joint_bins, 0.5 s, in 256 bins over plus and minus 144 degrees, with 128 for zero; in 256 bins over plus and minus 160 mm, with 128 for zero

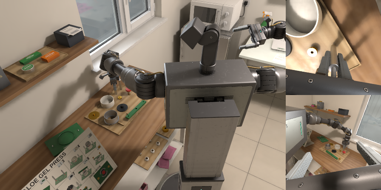R joints 48 67 -7 126 -46 49 -107, 374 -235 556, -4 99 -15, 92 10 38, 110. L joints 82 41 -116 45 -63 17 20, 587 534 73, 0 0 -100, 98 18 0, 17. Torso joints 848. Base. Camera -723 218 1156, 74 6 -66, 2 -100 -7

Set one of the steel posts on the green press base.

128 128 128 128 128 128 128 255 135 135 131 138 121 124 133 0 128 128 128 128
